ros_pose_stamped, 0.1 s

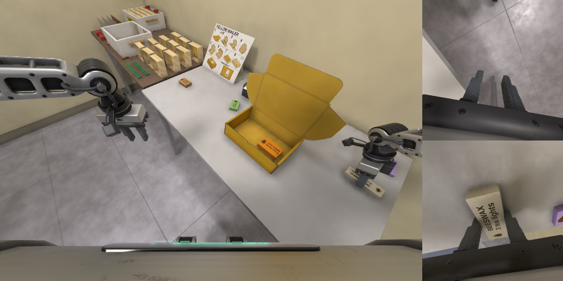R 302 -569 17, -33 -24 -91, 60 -80 0, 40. L 400 240 161, 0 0 -100, 0 100 0, 34. Base. Head 0 54. Camera 113 0 539, 58 0 -81, 0 -100 0
right_pose: {position: {x: 0.3020, y: -0.5692, z: 0.0172}, orientation: {x: 0.928, y: 0.307, z: -0.199, w: 0.064}}
right_gripper: {position: 0.0403}
left_pose: {position: {x: 0.3996, y: 0.2404, z: 0.1610}, orientation: {x: 0.000, y: 1.000, z: 0.000, w: 0.001}}
left_gripper: {position: 0.0338}
base: {forward: 0.0000, left: 0.0000, turn_left: 0.000}
head: {pan: -0.002, tilt: 0.948}

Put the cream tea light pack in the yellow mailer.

right_pose: {position: {x: 0.3021, y: -0.5686, z: 0.0182}, orientation: {x: 0.928, y: 0.308, z: -0.199, w: 0.064}}
right_gripper: {position: 0.0333}
base: {forward: -0.0001, left: -0.0001, turn_left: 0.000}
